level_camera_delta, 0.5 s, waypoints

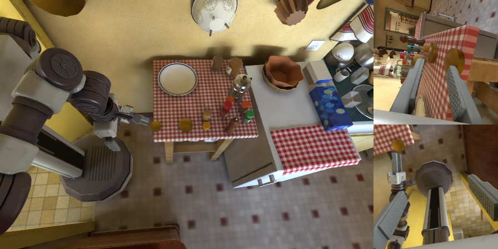R -178 617 236, 0 100 0, 7 0 -100, 104. L -125 948 415, 95 24 -22, -24 97 5, 37. Camera 1856, 7 92 39, 100 -7 0

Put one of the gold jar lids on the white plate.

R502501500 L509546498495500476500
